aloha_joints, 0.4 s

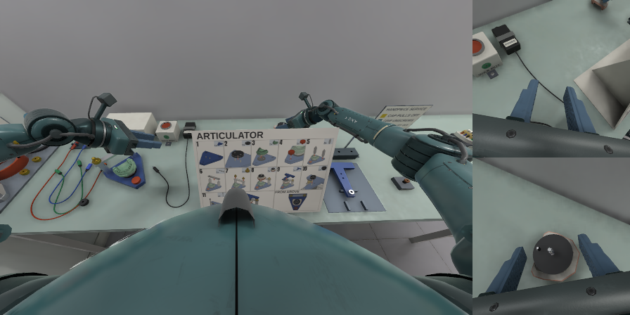R joints 66 34 -81 49 -67 39 -52, 681 -221 55, 49 51 -71, 72 -70 -1, 73. L joints 66 84 -78 123 -91 37 -10, 445 259 187, 50 -51 -70, -71 -71 1, 36. Torso joints 460. Base. Head 0 52. Camera 104 0 541, 62 0 -79, 0 -100 0
[1.156, 1.468, -1.356, 2.144, -1.584, 0.642, -0.173, 0.33, 1.154, 0.588, -1.411, 0.854, -1.163, 0.675, -0.899, 0.66, 0.460, 0.000, 0.000, 0.000, 0.001, 0.908]

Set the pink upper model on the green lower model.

[1.156, 1.468, -1.356, 2.144, -1.584, 0.642, -0.173, 0.33, 1.155, 0.588, -1.413, 0.857, -1.165, 0.674, -0.895, 0.38, 0.460, 0.000, 0.000, 0.000, 0.001, 0.908]
